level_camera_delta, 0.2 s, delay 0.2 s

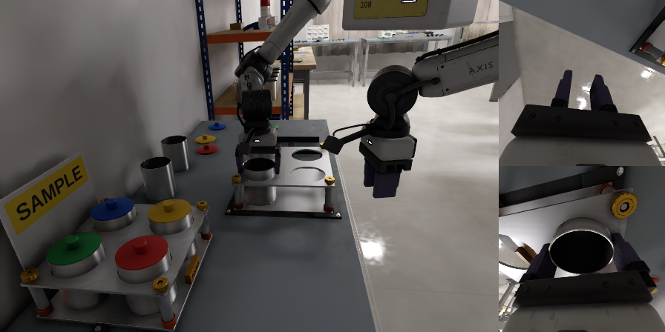R 6 369 781, 0 100 0, -99 0 15, 89. L 224 293 517, 0 100 0, -5 0 100, 32. Base. Camera 471, -2 42 91, 100 5 0

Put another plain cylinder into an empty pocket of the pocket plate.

R500500501500500500505 L500500500 B500500500
